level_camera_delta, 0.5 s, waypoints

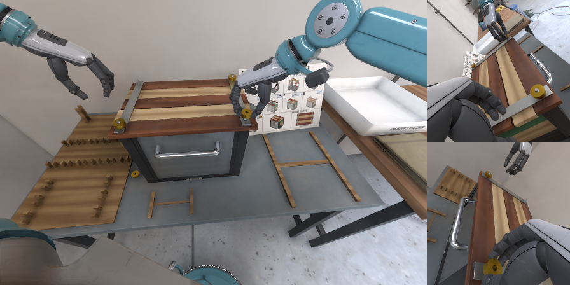R 87 258 334, 0 100 0, -91 0 42, 21, tips 16 28 125, 24 64 126, 7 65 125. L -306 220 364, 0 100 1, -94 0 -33, 38, tips 15 -20 124, 24 -73 125, 6 -73 125. Base. Head 20 49. Camera 562, 0 75 66, 100 0 0

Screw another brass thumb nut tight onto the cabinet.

R500504500500501500486t500513496i499492498m499494498 L500499499500500500499t500501500i501499500m500500500 B500500500 E499500
